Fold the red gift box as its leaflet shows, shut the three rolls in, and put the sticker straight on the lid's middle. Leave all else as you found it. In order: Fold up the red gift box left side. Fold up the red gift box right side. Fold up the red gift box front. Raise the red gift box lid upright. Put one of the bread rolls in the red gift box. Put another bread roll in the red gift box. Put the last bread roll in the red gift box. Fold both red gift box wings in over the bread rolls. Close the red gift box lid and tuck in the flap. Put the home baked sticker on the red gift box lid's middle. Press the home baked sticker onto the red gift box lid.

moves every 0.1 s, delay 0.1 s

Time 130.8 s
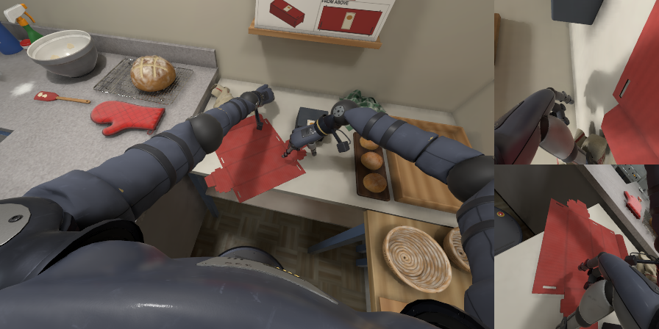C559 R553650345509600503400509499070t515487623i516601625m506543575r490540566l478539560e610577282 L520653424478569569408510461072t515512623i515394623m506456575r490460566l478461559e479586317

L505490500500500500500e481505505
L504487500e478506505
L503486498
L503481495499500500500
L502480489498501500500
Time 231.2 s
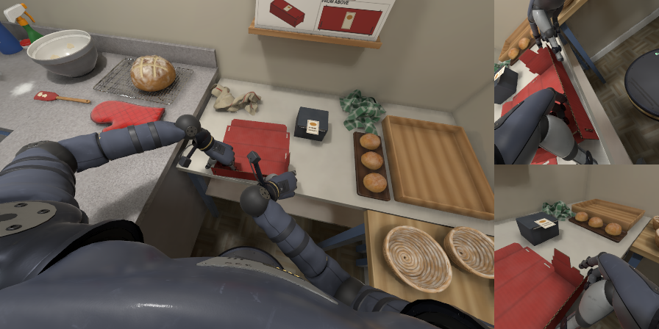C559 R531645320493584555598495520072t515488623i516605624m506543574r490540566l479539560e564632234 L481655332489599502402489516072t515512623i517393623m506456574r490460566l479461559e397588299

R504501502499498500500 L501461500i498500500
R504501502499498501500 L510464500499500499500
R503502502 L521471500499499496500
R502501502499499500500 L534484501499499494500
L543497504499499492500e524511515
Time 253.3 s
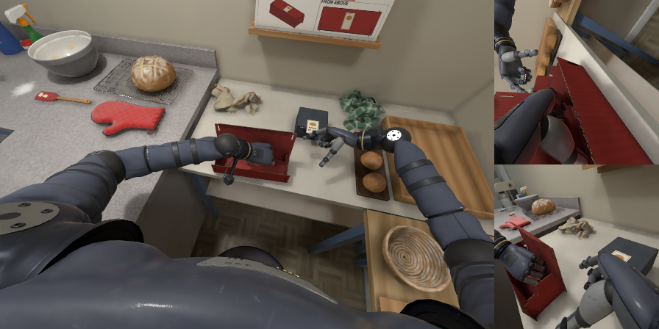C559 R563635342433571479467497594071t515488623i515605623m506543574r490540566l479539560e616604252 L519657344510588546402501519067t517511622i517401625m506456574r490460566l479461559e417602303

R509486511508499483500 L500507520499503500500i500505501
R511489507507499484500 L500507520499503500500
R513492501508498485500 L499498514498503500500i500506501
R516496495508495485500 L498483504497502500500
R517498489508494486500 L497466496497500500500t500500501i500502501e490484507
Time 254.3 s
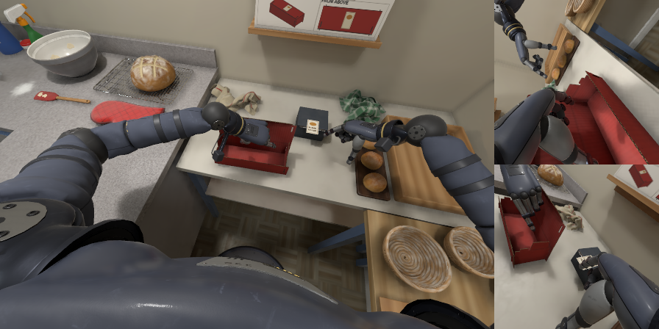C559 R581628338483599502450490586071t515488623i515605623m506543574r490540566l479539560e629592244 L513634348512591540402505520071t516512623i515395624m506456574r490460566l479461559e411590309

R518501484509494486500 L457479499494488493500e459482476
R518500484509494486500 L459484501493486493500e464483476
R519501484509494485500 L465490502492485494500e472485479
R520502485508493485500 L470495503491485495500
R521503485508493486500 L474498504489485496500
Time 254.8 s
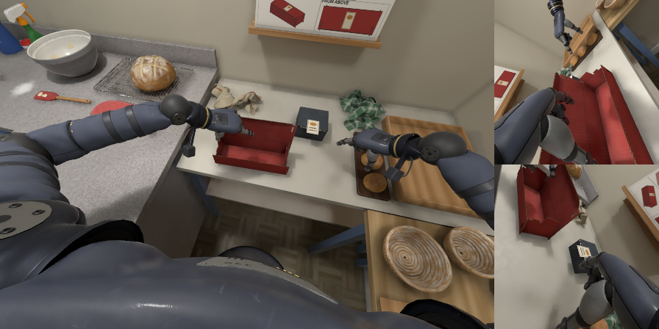C559 R592629330509598518437491577071t515488623i515605623m506543574r490540566l479539560e635585232 L493625348515593532402518494072t515512623i515394623m506456574r490460566l479461559e392580298

R522505484508494488500 L475499505489486497500
R526509482507495489500 L475499504489486497500
R531514480505496490500 L475498503489485497500
R535520479503498492500 L476499503489485497500
R538523479502498494500 L476499504489485497500
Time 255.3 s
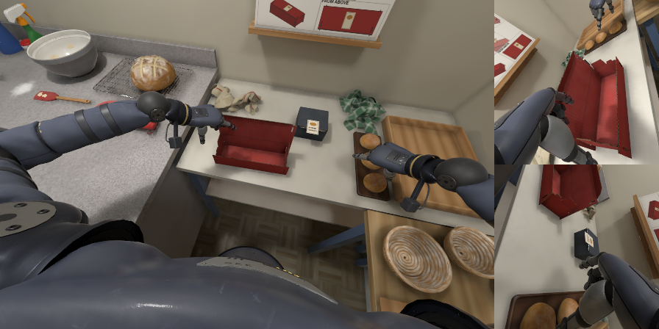C559 R607633321527591531429497570071t515488623i515605623m506543574r490540566l479539560e639575219 L479625349514598517409520464072t515512623i515394623m506456574r490460566l479461559e384575291

R530518484501499496500 L479500504491487497500e492494489
R514508493501500498500 L484500503493490498500e496509487
R503502499 L487500502494492498500e501526484
R500500500 L487500502494492498500e506538482
L486500505493491497500e514550480
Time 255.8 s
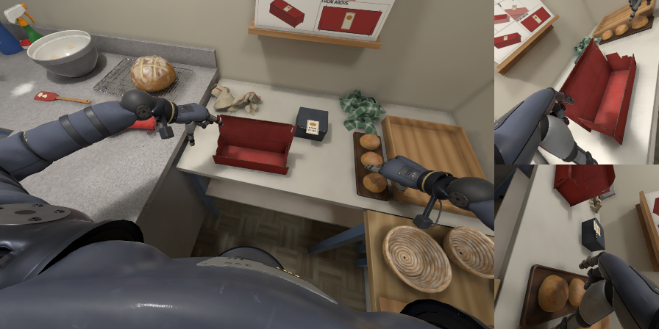C559 R617640316531589534428499569071t515488623i515605623m506543574r490540566l479539560e641568213 L470624350517598505419517443072t515512623i515394623m506456574r490460566l479461559e381577284

L485500507492488496500e526562479
L486501509491486495500e539567481
L489503512491486493500e550563487
L492504515492486492500e557554494
L495505516492486492500e560545500
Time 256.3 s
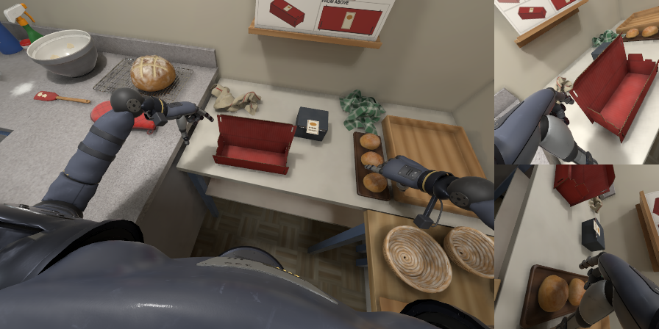C559 R617639316531589533428499569071t515488623i515605623m506543574r490540566l479539560e641568213 L463625354528596495437515424072t515512623i515394623m506456574r490460566l479461559e397608274

L497504517492486492500e561535505
L498504517492486491500e561526508
L498503517493486491500e559518511
L498503517493486492500e556512513
L499502512495490494500e541506512
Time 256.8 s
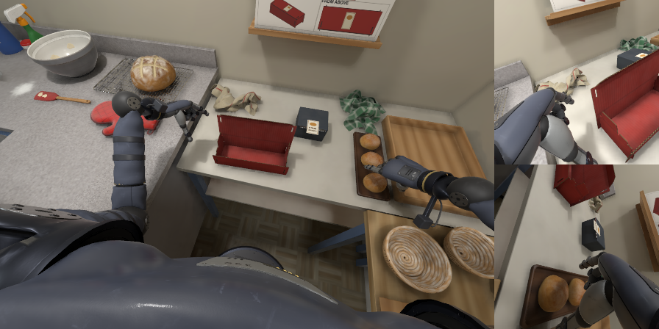C559 R617639316531589533428499569071t515488623i515605623m506543574r490540566l479539560e641568213 L461628362546588491461511408072t515512623i515394623m506456574r490460566l479461559e428625275

L501500506498495497500e519501506
Le505499503
L500498501
hold
hold
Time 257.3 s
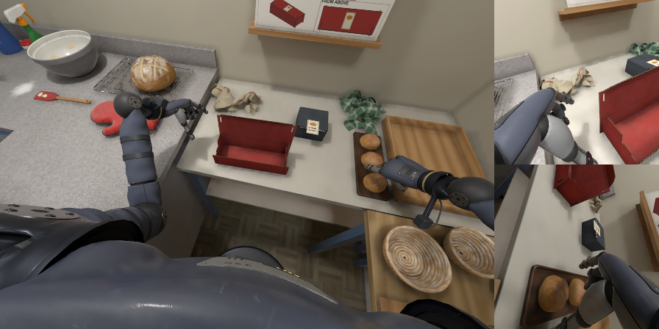C559 R617639316531589533428499569071t515488623i515605623m506543574r490540566l479539560e641568213 L461628364550586492469509406072t515512623i515394623m506456574r490460566l479461559e439627278

hold
R499500499 L501499501
hold
hold
hold
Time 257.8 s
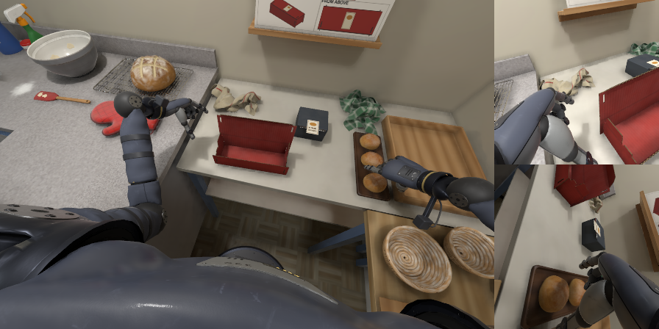C559 R616639315531589533428499569071t515488623i515605623m506543574r490540566l479539560e641568213 L461628365550586492468509406072t515512623i515394623m506456574r490460566l479461559e439627278

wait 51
L502501507503505505500t500494502i500506502
L504502515507510510500t500485501i500517502
L505503518508512512500t500485501i500517501
L506504518508512511500t500489500i500512500
L506504517509512511500t499490500i500511500
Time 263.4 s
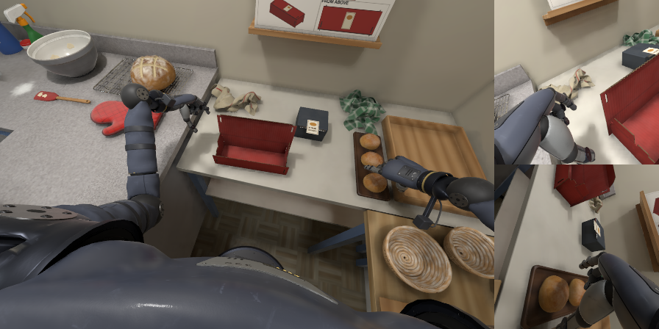C559 R616639315531589533428499569071t515488623i515605623m506543574r490540566l479539560e641568213 L462629371537593494454512412049t516497625i515412625m506456574r490460566l479461559e436624283

L506503517509512511500t500488500i500506500
L505503517509511511500t500490500i500505500
L506504517509511511500t500497500i500504500
L506504517509512511500t500498500
L505504517509512511500i500503500
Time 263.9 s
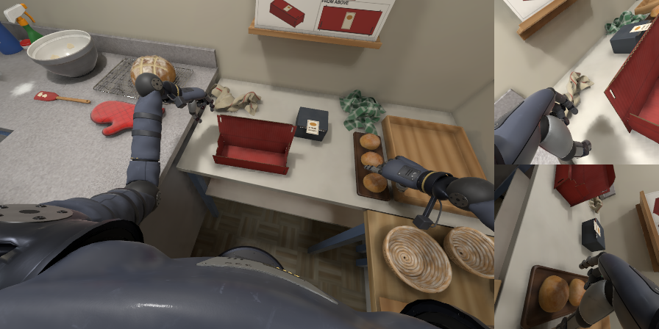C559 R616639315531589533428499569071t515488623i515605623m506543574r490540566l479539560e641568213 L465632380517599503433514427032t515486625i515421625m506456574r490460566l479461559e434620291

L505504516509512511500t501490499i501510499m500500498r500500498l500500498
L505504516509512511500t500498500i500503500m500500499r500501500l501500500
L506505516509511511500t500501500i500498500m500500501l500500501
L506507514510511510500m500500501r500500501l500500501
L505509512510512508500
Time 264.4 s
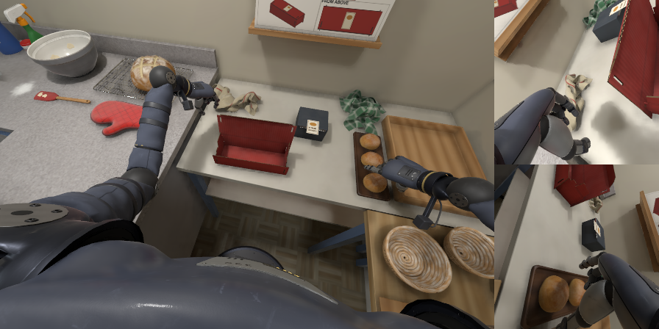C559 R616639315531589533428499569071t515488623i515605623m506543574r490540566l479539560e641568213 L467634390498598518417508445027t515483625i515424625m506456574r490460566l479461559e434615297

L505512510510513507500
L505514509511514506500
L505516508512514505500
L505517508512514504500
L505517507511513504500
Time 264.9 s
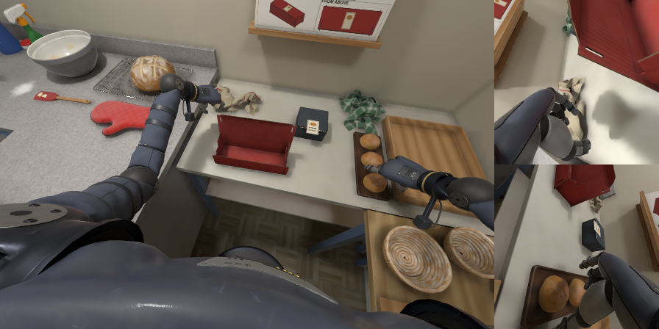C559 R616639315531589533428499569071t515488623i515605623m506543574r490540566l479539560e641568213 L470641396494592538405506469030t515484625i515423625m506456574r490460566l479461560e433614298

L505517507510512504500
L504517508509511504500
L504518508507509503500
L504519508504506502500
L504519508502503501500
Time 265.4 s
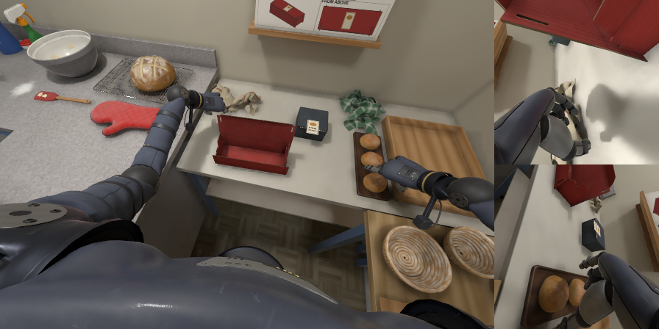C559 R616639315531589533428499569071t515488623i515605623m506543574r490540566l479539560e641568213 L472651401497585553401503489030t515484625i515423625m506456574r490460566l479461560e434614299

L504518508
L505512511501499500500
L506504514502498500500
L507500515502498500500
L507500516502498500500
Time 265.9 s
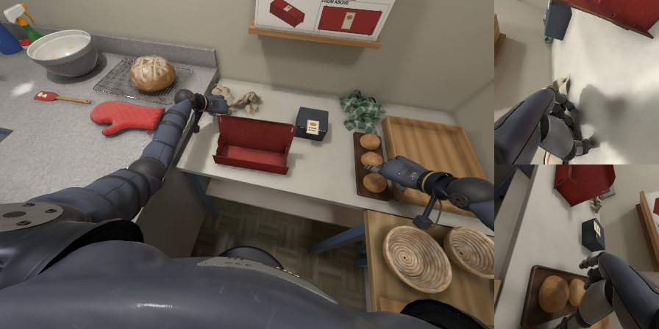C559 R616639315531589533428499569071t515488623i515605623m506543574r490540566l479539560e641568213 L475657407496583555401503489030t515484625i515423625m506456574r490460566l479461560e439611303

L506500516502499501500
L507500516502499501500
L507500516502498500500
L507500516502498500500
L507499516502498500500
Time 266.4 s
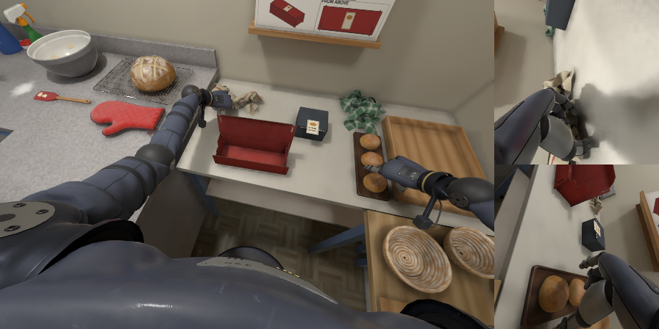C559 R616639315531589533428499569071t515488623i515605623m506543574r490540566l479539560e641568213 L478657416494581558401503487030t515484625i515423625m506456574r490460566l479461560e445605310

L507499516503498501500
L506500516
L506499515502499500500
L501492507503498499500
L498486496503497499500
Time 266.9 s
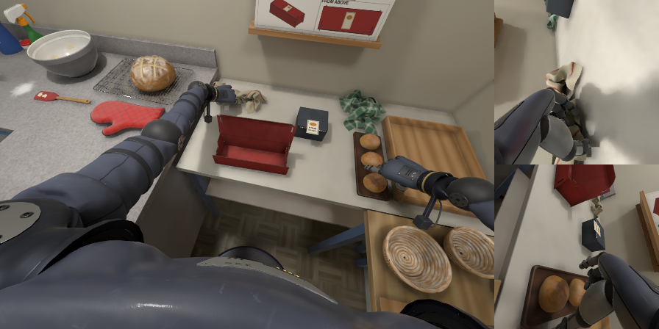C559 R616639315531589533428499569071t515488623i515605623m506543574r490540566l479539560e641568213 L482656424492579561401503484030t515484625i515423625m506456574r490460566l479461560e452593319

L494480489503496498500
L493472488504495497500e483531475
L492467488506492497500
L491461489508488497500
L492465491507489497500
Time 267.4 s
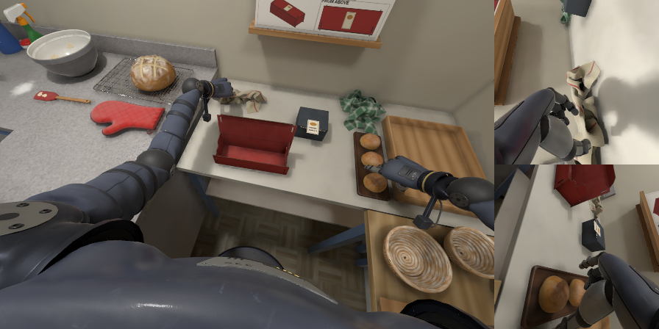C559 R616639315531589533428499569071t515488623i515605623m506543574r490540566l479539560e641568213 L478642419488574566404509474030t515484625i515423625m506456574r490460566l479461560e445608308

L495481495
hold
hold
L500500501
hold
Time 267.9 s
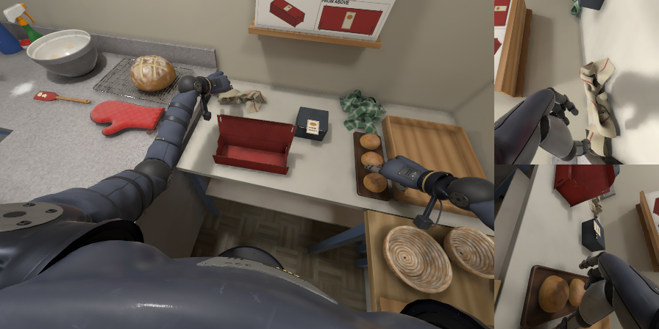C559 R616639315531589533428499569071t515488623i515605623m506543574r490540566l479539560e641568213 L476635417485571569406512467030t515484625i515423625m506456574r490460566l479461560e442612302

L500499499
hold
L499501499
hold
hold
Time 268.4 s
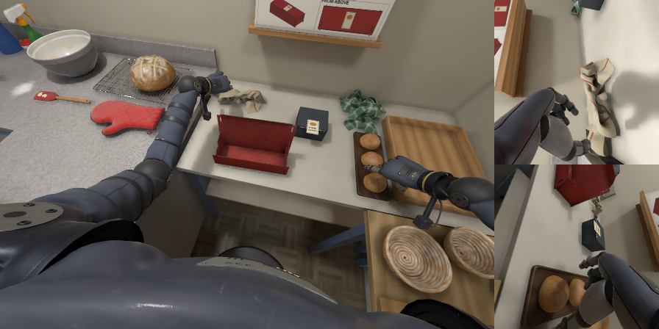C559 R616639315531589533428499569071t515488623i515605623m506543574r490540566l479539560e641568213 L476635417485571569406512467030t515484625i515423625m506456574r490460566l479461560e442612302

L500499500
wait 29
L487485501
L474471503
L466463504
L469467502
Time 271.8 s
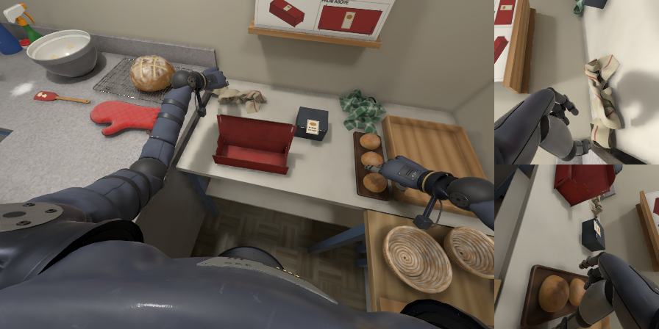C559 R616639315531589533428499569071t515488623i515605623m506543574r490540566l479539560e640568213 L471628418485571569406512467030t515484625i515423625m506456574r490460566l479461560e438611303

L481479502
L494493501
hold
hold
hold
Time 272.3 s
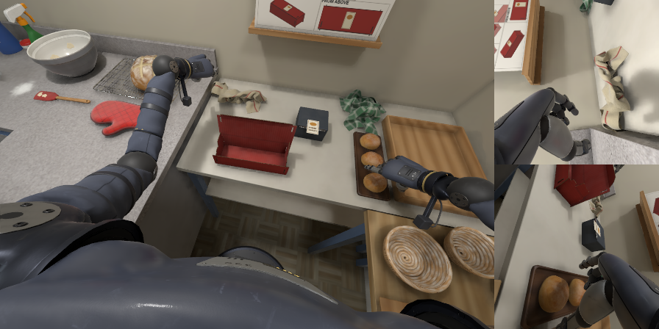C559 R616639315531589533428499569071t515488623i515605623m506543574r490540566l479539560e641568213 L462619418485571569406512467030t515484625i515423625m506456574r490460566l479461560e433608305

hold
L500501500
hold
L500501500
hold
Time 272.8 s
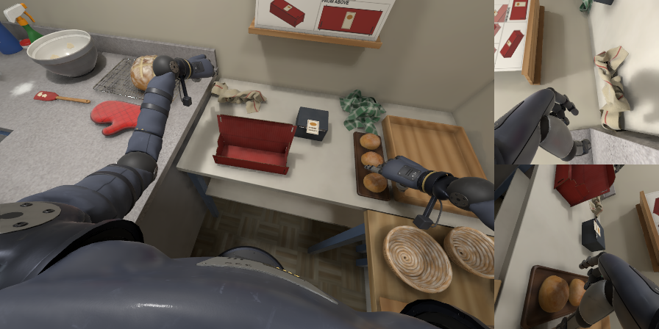C559 R616639315531589533428499569071t515488623i515605623m506543574r490540566l479539560e641568213 L462620419485571569406512467030t515484625i515423625m506456574r490460566l479461560e434608305

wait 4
L500499500
L501497500501501499500
L503495500502501498500
L504493499503502497500
L505491499503503497500e494498499
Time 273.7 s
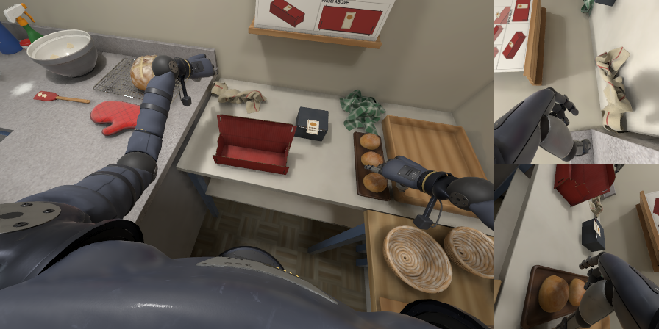C559 R616639315531589533428499569071t515488623i515605623m506543574r490540566l479539560e641568213 L463619419487570570406514468030t515484625i515423625m506456574r490460566l479461560e434608305

L506488500504504496500e491496500
L508485499505505495500e491497500
L508484498506505494500e490498499
L509482497506506493500e489497499
L509480497506506492500e489496499
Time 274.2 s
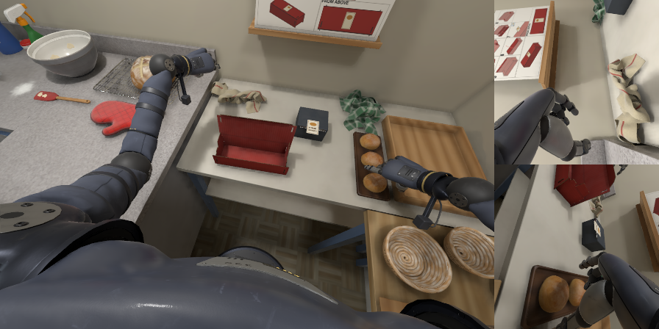C559 R616639315531589533428499569071t515488623i515605623m506543574r490540566l479539560e641568213 L467612418497565576406524477030t515484625i515423625m506456574r490460566l479461560e430607305

L510477496507506491500e488496499
L510476494507506491500e487496499
L509475493507507490500e486496498
L508474492507506489500e485495498
L507473491506506488500e484494497
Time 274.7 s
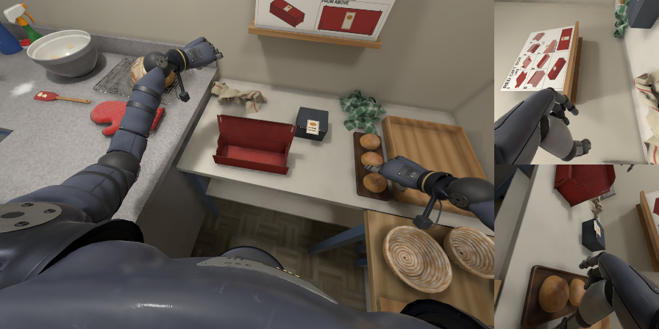C559 R616639315531589533428499569071t515488623i515605623m506543574r490540566l479539560e641568213 L473599416516554582409541491030t515484625i515423625m506456574r490460566l479461560e423605304

L507473490505506488500e484493497
L505473490505505487500e484493497
L503474489504504486500e483493496
L501476489502503486500e483492495
L499477489501502486500e483491495
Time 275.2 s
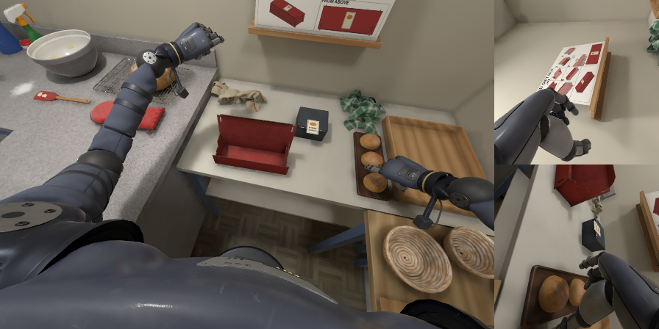C559 R616639315531589533428499569071t515488623i515605623m506543574r490540566l479539560e641568213 L477584411535540585421561504030t515484625i515423625m506456574r490460566l479461560e414601302

L497479490500502485500e483491494
L494482491498501485500e483491494
L492486492495499486500e483490494
L492490493493498487500e482489493
L491494494492498488500e483489494
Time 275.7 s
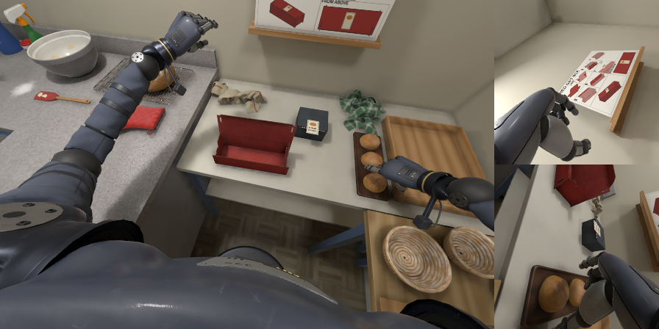C559 R616639315531589533428499569071t515488623i515605623m506543574r490540566l479539560e641568213 L475574406545532583439579503030t515484625i515423625m506456574r490460566l479461560e404596299

L489498496490498488500e483488493
L488503496488497489500e483487493
L488508496487496491500e484487492
L488513496485496492500e484487492
L487516496483496493500e485486492
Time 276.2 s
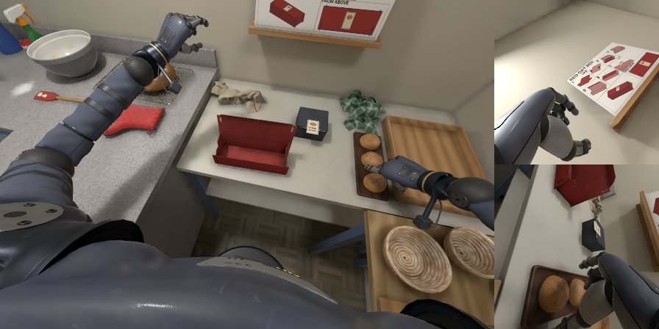C559 R616639315531589533428499569071t515488623i515605623m506543574r490540566l479539560e641568213 L469574403548538579456588483030t515484625i515423625m506456574r490460566l479461560e395589295

L488520494482495494500e485486491
L488524492481495495500
L489529490480496496500
L488529488479497497500e487484492
L489530485479497498500
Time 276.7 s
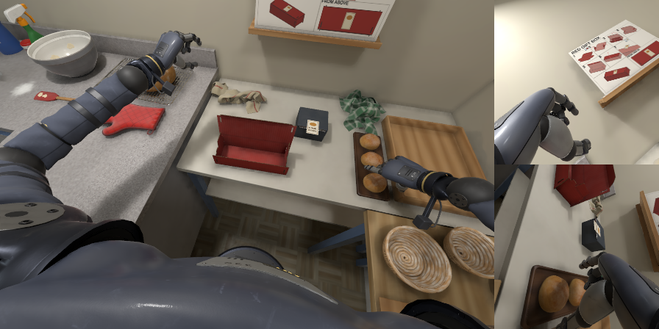C559 R616640316531589533428499569071t515488623i515605623m506543574r490540566l479539560e641568213 L463587399547558567468581451030t515484625i515423625m506456574r490460566l479461560e387582290

L490533481478498499500
L491532479479498499500e489485492
L491528479480499499500e490487491
L493528476480499499500
L493525475481500499500
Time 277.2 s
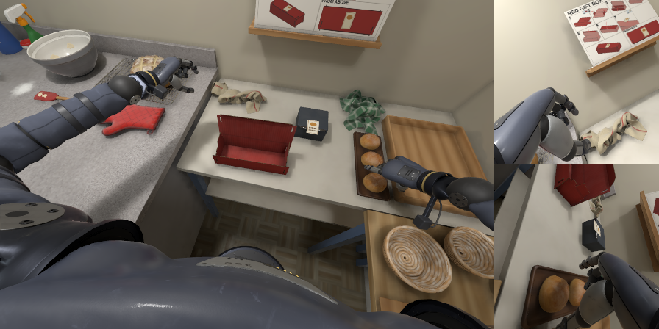C559 R616639315531589533428499569071t515488623i515605623m506543574r490540566l479539560e641568213 L458604388546578542473558423030t515484625i515423625m506456574r490460566l479461560e381575286

L495524475482500499500
L495519476484500499500
L496518475485501499500
L496515476486501499500
L498512478487501499500
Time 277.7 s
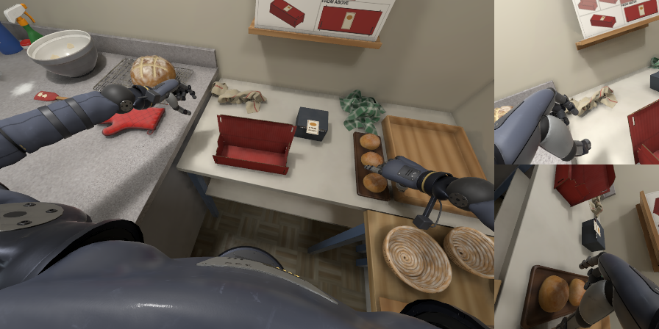C559 R616639315531589533428499569071t515488623i515605623m506543574r490540566l479539560e641568213 L454617374548586516474532409030t515484625i515423625m506456574r490460566l479461560e377568282

L498511480488501499500
L498509483490501499500
L498507486492501499500
L499505488494501499500
L500503491496500499500
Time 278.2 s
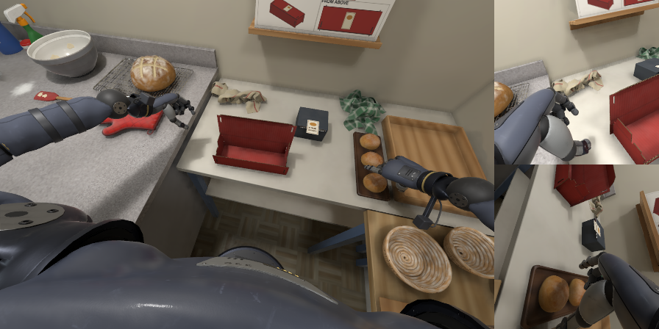C559 R616639315531589533428499569071t515488623i515605623m506543574r490540566l479539560e641568213 L453622363550587498473513405030t515484625i515423625m506456574r490460566l479461560e376565279

L500502495497500500500
L500501498
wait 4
L500499500
hold
hold
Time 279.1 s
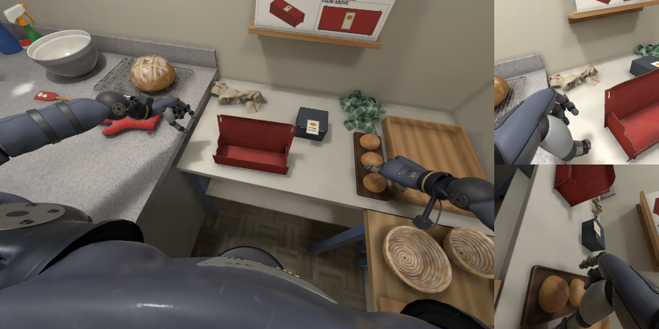C559 R616639315531589533428499569071t515488623i515605623m506543574r490540566l479539560e641568213 L453623361550586494473509404030t515484625i515423625m506456574r490460566l479461560e375564279

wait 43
R501511501500498500500t500506502i500495502
R503523501500497500500
R503527502500497500500t500505501
R503524502499497500500
R502519502i500499500
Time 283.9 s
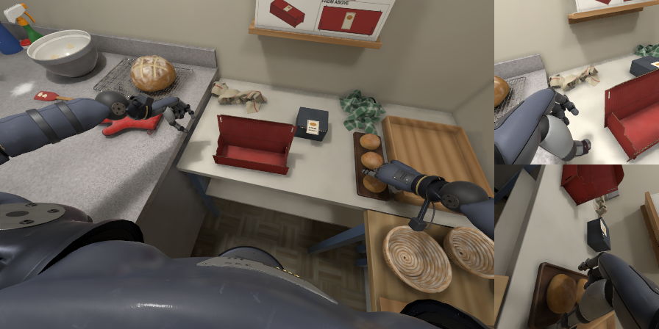C559 R617647316530589534426499567064t515493625i515601625m506543574r490540566l479539560e640572214 L453623361550586494473509404030t515484625i515423625m506456574r490460566l479461560e375564279

R502516501
R501509500
hold
R500500500
Rt500505500i500495500
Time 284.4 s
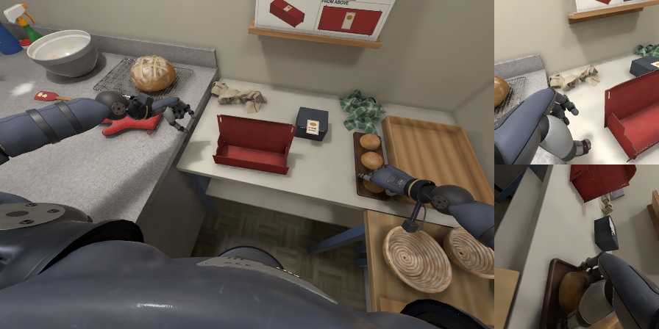C559 R618654317529589534425500566063t515494624i515600625m506543574r490540566l479539560e639576216 L453623361550586494473509404030t515484625i515423625m506456574r490460566l479461560e375564279

Rt500513500i500487500
hold
Rt500501500i500499500
Rt500504500i500496500m500500499r500500499l500500498
Rt500505500i500495500m500500497r500501498
Rr500500497l500500497
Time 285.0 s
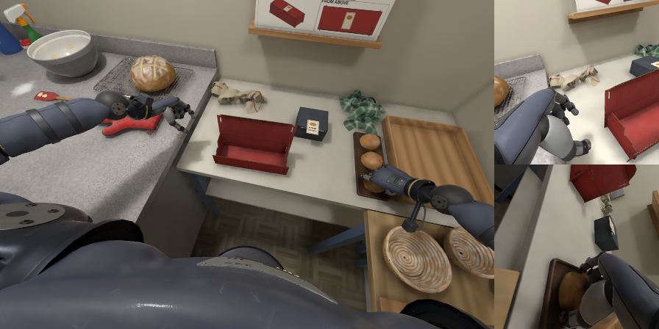C559 R618654317529589534425500566045t515505625i515588626m506543573r490540565l479539559e639576216 L453623361550586494473509404030t515484625i515423625m506456574r490460566l479461560e375564279

Ri500497500m500500497r500501498
Rt500504500i500497500r500501498
Ri500497500
Ri500497500r500500499l500501499
Rt500503500i500497500
Rt500502500
R500497499i500499500m500500501r500500501l501500501
R498485498i500499500
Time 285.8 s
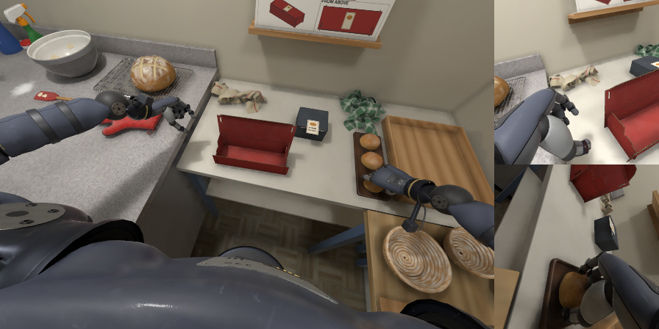C559 R618654317529589534425500566037t515511624i515583625m506543570r490541562l478540556e639576216 L453623361550586494473509404030t515484625i515423625m506456574r490460566l479461560e375564279

R495471497m500500502r500500502l500499502
R489465500t500501500
R482466505499500502500
R474468513499501504500m500500501r500500501
R466472518498501505500
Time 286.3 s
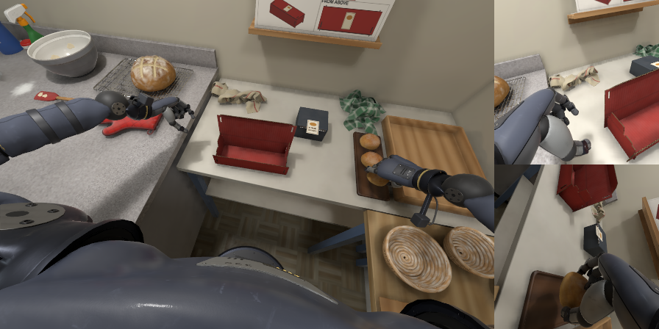C559 R612638318528590533425499566037t515511624i515583625m506543572r490541564l478539558e640570215 L453623361550586494473509404030t515484625i515423625m506456574r490460566l479461560e375564279

R459477520498501505500l501500501
R454481519498502505500
R450487516498502505500m500500501
R448491514499501505500
R447494512499501504500
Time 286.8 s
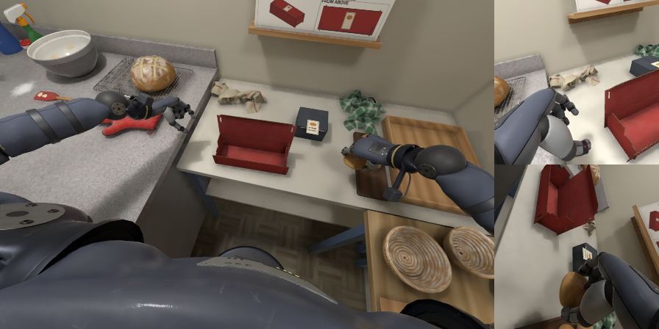C559 R588629327520593529427494568037t515511624i515583625m506543573r490541564l479539559e636583227 L453623361550586494473509404030t515484625i515423625m506456574r490460566l479461560e375564279

R446496511499501504500
R445497511499501504500
R446496511499502505500e473524536
R446497510499502505500r500499501
R446498508499501505500
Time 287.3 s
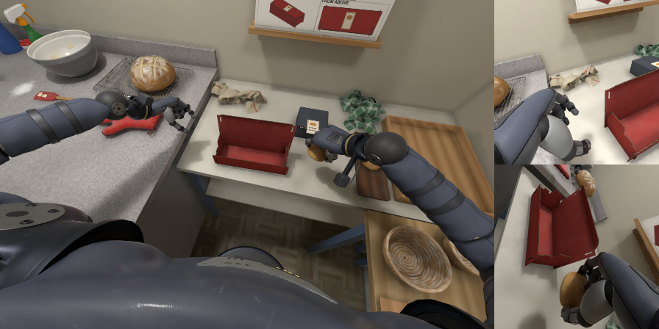C559 R559626333513595527430490570037t515511624i515583625m506543573r490541565l479539559e624598245 L453623361550586494473509404030t515484625i515423625m506456574r490460566l479461560e375564279

R446499508499501505500
R446500508499502504500
R445502509501501503500
R445504510503500502500
R446506511504500501500
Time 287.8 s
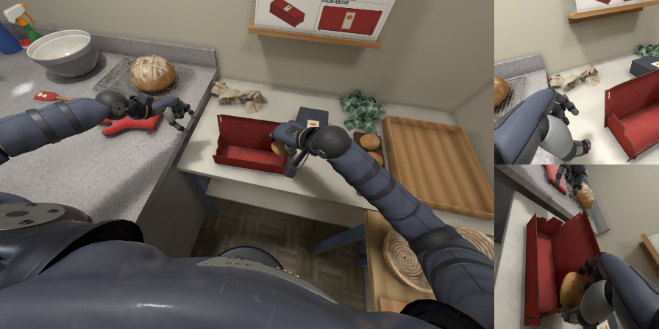C559 R530627338507596526432485572037t515511624i515583625m506543573r490540565l479539559e605608261 L453623361550586494473509404030t515484625i515423625m506456574r490460566l479461560e375564279

R447507512505499500500
R447508512506499500500
R447508513506499500500
R447509513506499499500
R450508512506499499500
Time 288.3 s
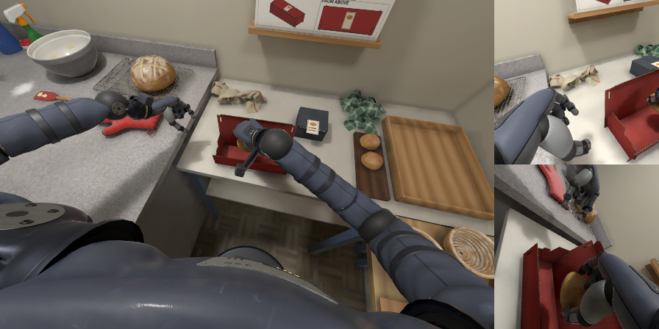C559 R501631345507594534431479569037t515511624i515583625m506543573r490540565l479539559e582614270 L453623361550586494473509404030t515484625i515423625m506456574r490460566l479461560e375564279

R469505507504499500500
R490502502
R501500500
hold
hold
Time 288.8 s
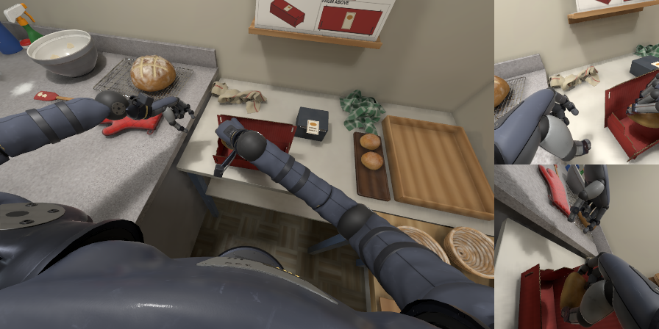C559 R490633347507592539430477568037t515511624i515583625m506543573r490540565l479539559e570615273 L453623361550586494473509404030t515484625i515423625m506456574r490460566l479461560e375564279

hold
R501517504499500501500
R503533508498500503500e503504494
R504538507497500504500e504504493
R503532504496500505500
